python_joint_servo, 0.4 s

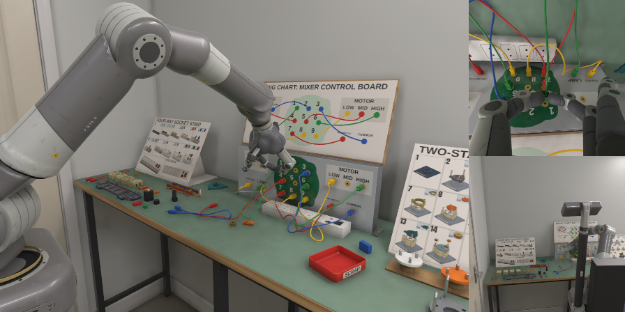R joints 35 38 46 86 -38 42 -94, 801 -4 150, 51 15 -84, -15 99 8, 4, tips 0 -16 159, 30 107 171, 0 11 160, -30 122 160. Torso joints 669. Base. Camera 47 -651 416, 65 73 -22, 75 -66 -1
arm.servo_j([0.612, 0.656, 0.797, 1.495, -0.663, 0.735, -1.640])
arm.gripper.move(0.004)
arm.move_thumb(0.000, -0.016, 0.159)
arm.move_index(0.030, 0.107, 0.171)
arm.move_middle(0.000, 0.011, 0.160)
arm.move_ring(-0.030, 0.122, 0.160)
torso.move(0.669)
base.move(0.000, 0.000, 0.000)

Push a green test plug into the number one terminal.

arm.servo_j([0.602, 0.662, 0.792, 1.485, -0.667, 0.737, -1.637])
arm.gripper.move(0.000)
arm.move_thumb(0.000, -0.001, 0.149)
arm.move_index(0.030, 0.113, 0.166)
arm.move_middle(0.000, -0.010, 0.145)
arm.move_ring(-0.030, 0.126, 0.155)
